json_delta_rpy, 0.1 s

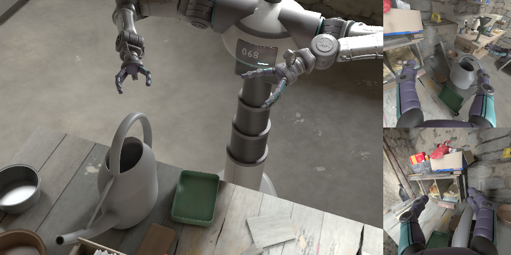R 362 -243 1137, 87 49 2, 49 -86 -12, 57, tips 0 -33 98, 8 35 99, -8 35 99. L 348 53 1207, 69 -66 -29, -69 -73 3, 83, tips 0 50 96, 8 -49 97, -8 -49 97. Camera 1105 168 1889, -64 -22 -73, -35 94 2

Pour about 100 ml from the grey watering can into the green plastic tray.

{"right": {"position": {"x": -6.8, "y": -4.5, "z": -16.7}, "rotation": {"roll": 0.5, "pitch": -3.4, "yaw": -2.4}, "grip": 0.62, "thumb": {"thumb_x": 0.0, "thumb_y": 15.1, "thumb_z": 0.5}, "index": {"index_x": 0.0, "index_y": -11.2, "index_z": 0.5}, "middle": {"middle_x": 0.0, "middle_y": -11.2, "middle_z": 0.5}}}
